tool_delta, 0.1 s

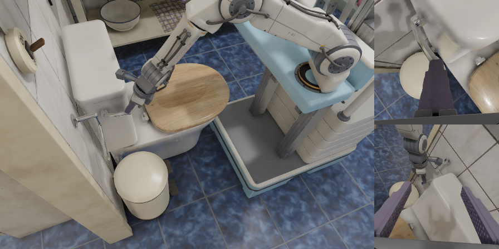R -34 417 752, -47 50 -73, -87 -39 29, 80. L -189 737 541, -48 87 9, 19 0 98, 0. Camera 1479, 2 84 55, 100 -3 0

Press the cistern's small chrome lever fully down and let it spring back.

R500500500 L490497528
